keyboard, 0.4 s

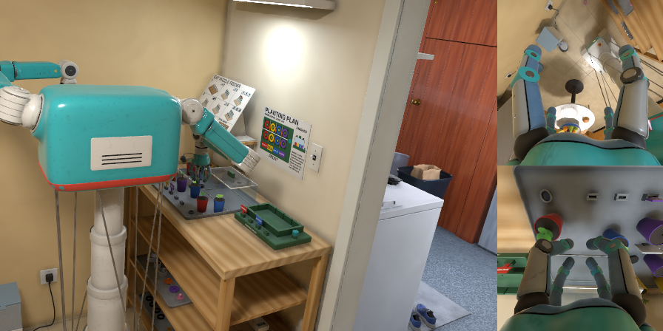R -135 741 1902, 2 100 0, 21 -1 98, 31, tips 0 -22 123, 21 0 123, 0 22 123, -22 0 123. L -672 507 1762, 0 100 0, 85 0 53, 126, tips 0 73 123, 73 0 123, 0 -73 123, -73 0 123. Base. Camera 872, 4 32 95, 99 -12 0

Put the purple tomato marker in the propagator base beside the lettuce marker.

R> a75 f2 w51 j1
